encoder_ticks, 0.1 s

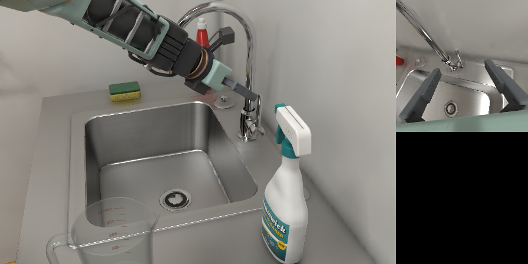R joints 134 67 58 104 36 -20 -90, 77 -703 207, 32 -72 -62, -93 -38 -4, 80. Torso joints 356. Camera -634 -445 574, 82 -20 -53, -25 -97 -3
3568,2811,2711,3235,2453,1821,1027,80,356

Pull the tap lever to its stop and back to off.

done
